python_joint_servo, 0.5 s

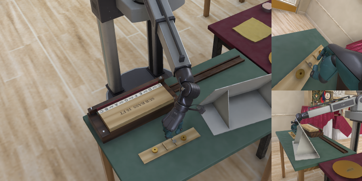R joints 14 74 240 -38 -61 77, 761 -278 49, -1 -1 -100, 24 -97 1, 5, tips 18 30 104, 18 65 105, 7 36 87, -8 32 78, -18 32 70. Torso joints 696. Base. Camera 1574 -821 1334, -64 30 -71, 48 88 -7
arm.servo_j([0.251, 1.292, 0.240, -0.666, -1.058, 1.336])
arm.gripper.move(0.005)
arm.move_thumb(0.018, 0.030, 0.104)
arm.move_index(0.018, 0.065, 0.105)
arm.move_middle(0.007, 0.036, 0.087)
arm.move_ring(-0.008, 0.032, 0.078)
arm.move_little(-0.018, 0.032, 0.070)
torso.move(0.696)
base.move(0.000, 0.000, 0.000)

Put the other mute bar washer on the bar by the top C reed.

arm.servo_j([0.252, 1.273, 0.244, -0.675, -1.039, 1.353])
arm.gripper.move(0.006)
arm.move_little(-0.018, 0.032, 0.071)
